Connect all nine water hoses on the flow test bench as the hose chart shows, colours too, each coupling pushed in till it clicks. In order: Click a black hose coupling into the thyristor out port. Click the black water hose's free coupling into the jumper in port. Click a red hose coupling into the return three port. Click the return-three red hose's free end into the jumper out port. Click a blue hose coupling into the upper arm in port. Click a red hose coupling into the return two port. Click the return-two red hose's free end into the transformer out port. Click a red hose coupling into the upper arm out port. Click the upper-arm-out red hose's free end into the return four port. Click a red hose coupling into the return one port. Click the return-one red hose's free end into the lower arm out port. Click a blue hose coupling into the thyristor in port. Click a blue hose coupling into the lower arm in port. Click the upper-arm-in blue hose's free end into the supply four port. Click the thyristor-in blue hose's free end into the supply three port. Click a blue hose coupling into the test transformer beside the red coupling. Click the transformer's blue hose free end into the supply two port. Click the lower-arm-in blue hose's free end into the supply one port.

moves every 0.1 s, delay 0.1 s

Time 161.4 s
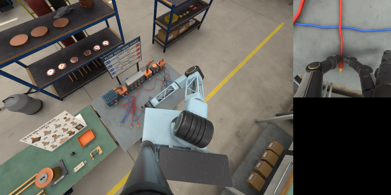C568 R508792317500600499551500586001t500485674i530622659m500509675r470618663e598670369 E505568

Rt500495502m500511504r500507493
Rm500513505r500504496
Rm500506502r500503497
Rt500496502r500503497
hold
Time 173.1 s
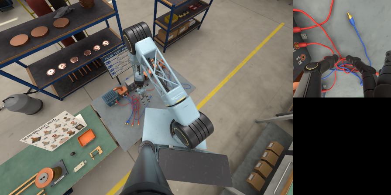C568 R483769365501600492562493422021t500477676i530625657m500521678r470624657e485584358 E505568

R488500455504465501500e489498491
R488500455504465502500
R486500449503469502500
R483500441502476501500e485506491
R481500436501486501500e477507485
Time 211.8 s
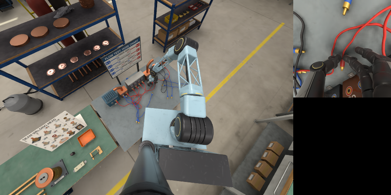C568 R522789420500600500400500503002t500486678i530546678m500512678r470540679e564617386 E505568

R525498489500500500500
R516500493
hold
hold
R500500500t500497499m500505500r500507500
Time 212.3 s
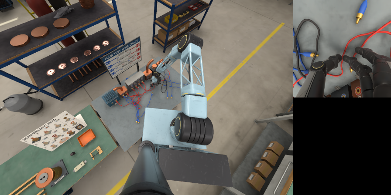C568 R531788416500600500400500503001t500487678i530546678m500511678r470540679e568613386 E505568

Rt500489497m500508499
Rt500489497m500508499
Rt500489499m500510500
hold
Rt500496500
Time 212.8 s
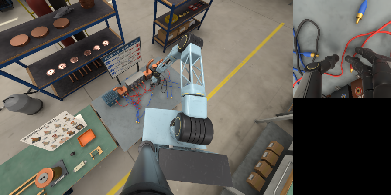C568 R531787416500600500400500503019t500477676i530546678m500520677r470546679e568613386 E505568

hold
hold
hold
R494496506
R488493513
R482493520
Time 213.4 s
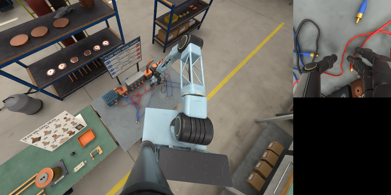C568 R530787417500600500400500503028t500473676i530546678m500525678r470546679e568613386 E505568

R480497522
R482499521
R485500516
R492500508
R497500503
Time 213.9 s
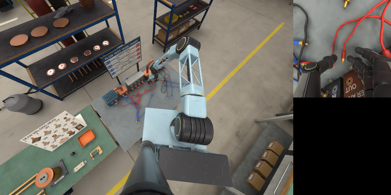C568 R522785427500600499400500503028t500473676i530546678m500525678r470546679e566618386 E505568

hold
hold
R499507499501499500500
R499514498
R499517497500498500500
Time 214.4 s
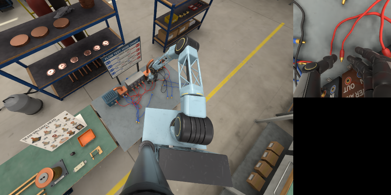C568 R520788428500600500400500502028t500473676i530546678m500525678r470546679e564620386 E505568

R500514499
R500508500
hold
R500500499
hold
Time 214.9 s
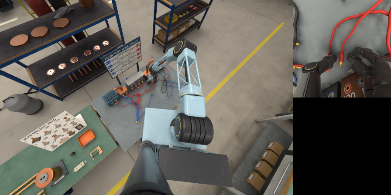C568 R520792427500600500400500501028t500473676i530546678m500525678r470546679e564624386 E505568

Rt500507501m500496501
Rt500506501
Rt500506502m500496501
Rt500506502m500496501
Rt500506501m500495500
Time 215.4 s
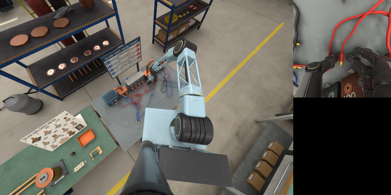C568 R520792427500600500400500501018t500479678i530546678m500520679r470546679e564623387 E505568

Rt500508500m500494499
Rt500511498m500493499
Rt500514495
Rt500516493
Rt500513493m500492498
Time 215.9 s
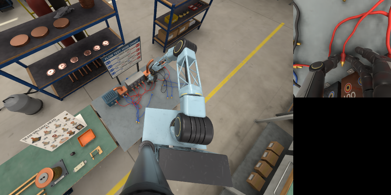C568 R520791427500600500400500501010t500487677i530546678m500520681r470546679e564623387 E505568

hold
Rt500510494
Rt500509494
R499501500t500508495
R501495498500501500500t500507497
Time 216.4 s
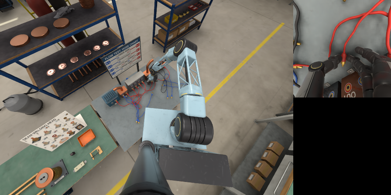C568 R520791427500600500400500501009t500488674i530546678m500521681r470546679e564623387 E505568

R505488497501502500500
R512486494501502500500t500498503e509484499
R518489490500502500500t500497503e515486498
R522495487499503500500t500498503e512488498
R522497488500503500500e510488498
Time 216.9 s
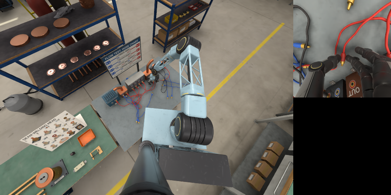C568 R526787424500600501400500504010t500485677i530546678m500518681r470547679e567617386 E505568

R520501487500503500500t500502500e510492498
R521502488t500502499e509493498
R517503491499502500500t500501498e506498499
R509502495
Rt500500499
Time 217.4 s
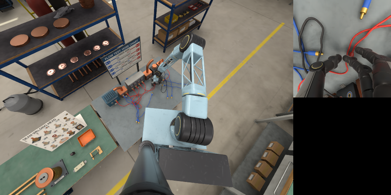C568 R535787418500600501400500508001t500487677i530546678m500511679r470547679e571613385 E505568

R500500500500500500500
R500500500
hold
hold
Rt500494500m500504499
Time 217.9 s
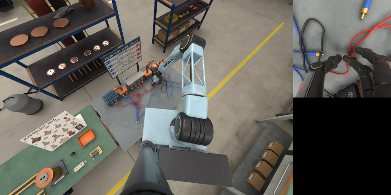C568 R536787418500600500400500509001t500487676i530546678m500511679r470547679e571613385 E505568

hold
Rm500505500
hold
hold
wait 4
R493499496500505500500
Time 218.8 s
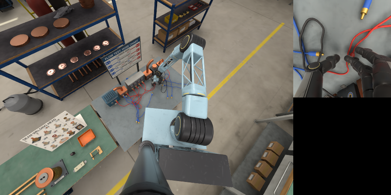C568 R536787418500600500400500508012t500481676i530546678m500516678r470547679e571613385 E505568

R485499492500511500500
R478499489500514500500
R478500487500514500500
R478500487500515500500
R479500488499514500500
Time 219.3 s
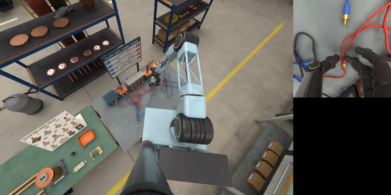C568 R527787414500600501404499528012t500481676i530546678m500516678r470547679e561610386 E505568

R479502488499511500500
R482506488500507500500
R488511492
R495513496
R500509499
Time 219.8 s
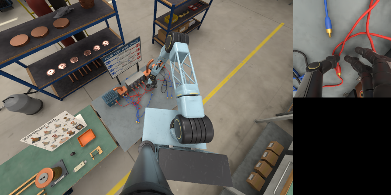C568 R519791409500600500409500542012t500481676i530546678m500516678r470547679e546611386 E505568

R501503500
hold
hold
hold
hold
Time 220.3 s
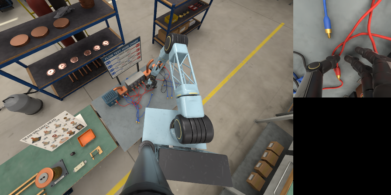C568 R519792408500600500409500542011t500482676i530546678m500516678r470547679e546612386 E505568

R506501502500498500500
R512501505500497500500
R516501508500496500500
R515501509500496500500
R514501508500496500500
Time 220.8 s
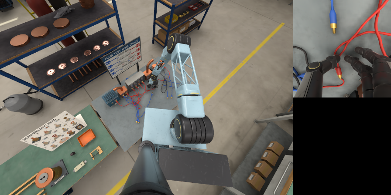C568 R524792411500600500407500537010t500483675i530546678m500516678r470547679e552613386 E505568

R515501507500496500500e523504500
R516500505500496500500
R517500503500496500500
R518500501500496500500
R518500500500495500500
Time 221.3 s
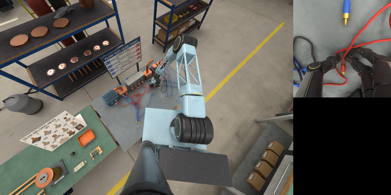C568 R531792413500600500405500530008t500486674i530548678m500517678r470547678e562614386 E505568

R519500500500495500500
R518501500500496500500i500498500
R514501499
hold
hold
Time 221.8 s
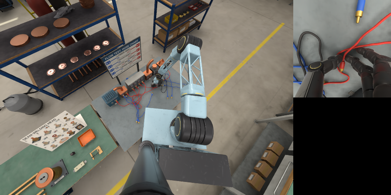C568 R536792413499600500403499526005t500489673i530551678m500518678r470547678e568614386 E505568

hold
R500500500
R496500501
hold
R499501500
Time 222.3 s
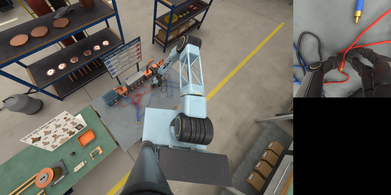C568 R535792413499600500403499526006t500488673i530549678m500517678r470547678e566614386 E505568

hold
hold
hold
hold
R500500500500500500500
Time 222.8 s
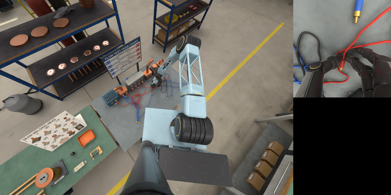C568 R535792413499600500403499526007t500487674i530548678m500517678r470547678e566614386 E505568

hold
hold
hold
hold
hold
R500500499500502500500t500493502i500556493r500545497
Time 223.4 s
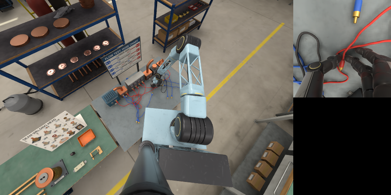C568 R534792414499600500403499526007t500486674i530547678m500517678r470547678e566614386 E505568

R498499498500504500500t500492503i500593461r500576480
R497499498500505499500t500491503
R497498498500504499500t500491503i500523484r500529485
R498498499500503499500t500492502i500496504r500510493
R499499499500503500500t500493502i500493507r500506495
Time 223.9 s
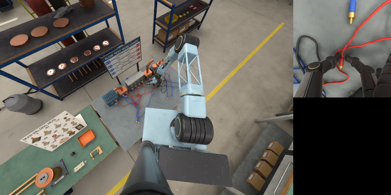C568 R533791413500600500405500532013t500481676i530628654m500517678r470619661e563613386 E505568

hold
R500501499i500502498r500501499
R501502500t500496501r500504497
R501503500r500504496
R501504500r500502498
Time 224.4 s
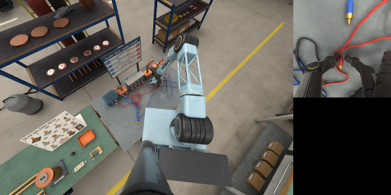C568 R533791413500600500406500534015t500479676i530623659m500517678r470624658e562613386 E505568

R501505500t500497501
hold
R501504500501500500500
hold
hold
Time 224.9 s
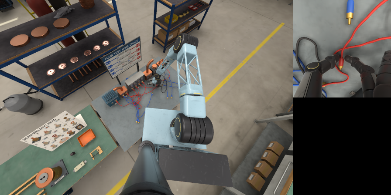C568 R533792413501600500406501535014t500480676i530623658m500517678r470625656e561614386 E505568

hold
hold
R499502498500501501500t500497502
R498501496500502501500
R497502494500502500500
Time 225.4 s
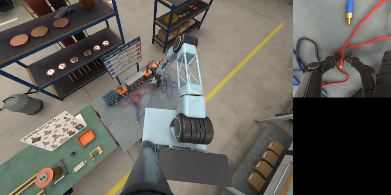C568 R533791412500600500407500536014t500480676i530623658m500517678r470625656e561613386 E505568

R497503494501502500500
hold
hold
R500503498
hold
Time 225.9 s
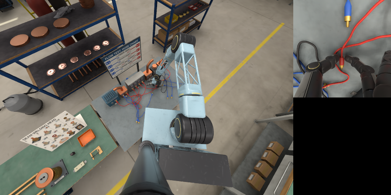C568 R532791411501600500407501538014t500480676i530623658m500517678r470625656e557612386 E505568

hold
R499500498t500496501
R499497498
R498496498
R496496497500501501500
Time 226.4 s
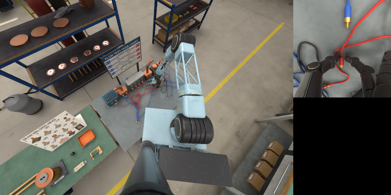C568 R532791410500600500407500538015t500479676i530623658m500517678r470625656e556611386 E505568

R494498496499504501500
R494499496499506501500t500499500
R496500497
R498500498500502500500
Rt500501500
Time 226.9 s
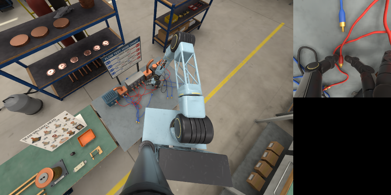C568 R529790409499600500410499543016t500478676i530623658m500517678r470625656e555610386 E505568

hold
Rt500502500i500503497
hold
hold
R499498499500507500500
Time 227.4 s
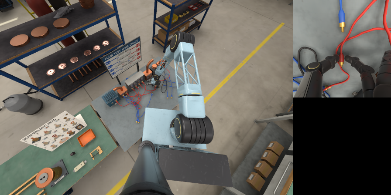C568 R529790408499600500410500544014t500480676i530623658m500517678r470625656e555610386 E505568

R497497497500514500500
R494498495500517500500
R493500492500516500500
R493501493500512500500
R495502494500507500500
